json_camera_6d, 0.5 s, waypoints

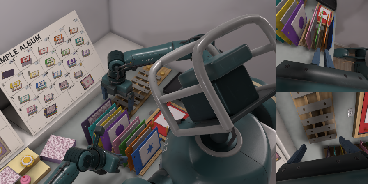R -80 40 1348, -1 71 70, 85 38 -37, 110. L -54 218 1116, 53 15 83, 79 26 -55, 14. Base. Camera 1037, 0 -71 -70
{"right": {"position": [-0.080, 0.040, 1.348], "rotation": [0.534, -0.589, 0.607, 0.845, 0.384, -0.372], "gripper": 0.110}, "left": {"position": [-0.054, 0.218, 1.116], "rotation": [0.302, -0.953, -0.019, 0.791, 0.262, -0.553], "gripper": 0.014}, "base": [0.000, 0.000, 0.000]}

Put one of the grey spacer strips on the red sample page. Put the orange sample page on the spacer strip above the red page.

{"right": {"position": [-0.078, 0.062, 1.370], "rotation": [0.534, -0.588, 0.607, 0.845, 0.384, -0.372], "gripper": 0.110}, "left": {"position": [-0.032, 0.223, 1.151], "rotation": [0.302, -0.953, -0.019, 0.791, 0.262, -0.553], "gripper": 0.014}, "base": [0.000, 0.000, 0.000]}
